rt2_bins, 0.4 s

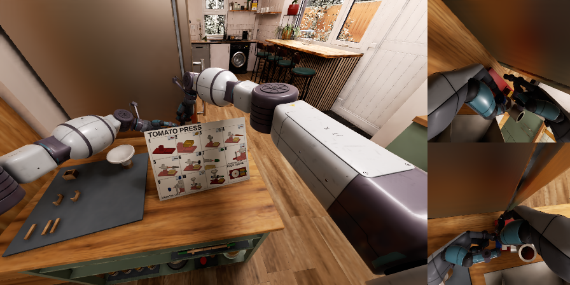R 920 75 139, -48 60 -64, 60 -31 -74, 0, tips 44 96 117, 40 136 150, 8 50 80. L 906 93 128, -12 -99 0, -42 5 91, 13, tips 23 -35 153, 24 -82 155, 9 -55 79. Base. Head -10 41. Camera 215 -14 592, 75 -13 -65, -17 -99 0

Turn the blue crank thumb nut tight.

0 128 128 128 128 128 128 255 128 128 128 128 128 128 128 128 128 128 128 128 128 128 128 215 128 133 128 127 123 128 128 128 130 128 128 128 128 128
